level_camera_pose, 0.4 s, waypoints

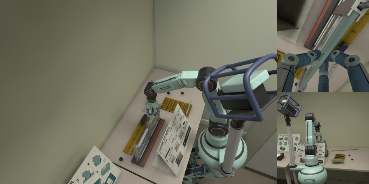R 28 1041 778, 4 100 -2, -90 5 44, 3, tips 0 -12 146, 6 6 144, -6 5 144. Base. Camera 1266, -6 72 69, 100 8 0
R507760444504600498410505544003t500500500i500500500m500500500 B500500500

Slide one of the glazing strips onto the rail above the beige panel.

R507762444504600498410505544000t500512494i491492493m510492493
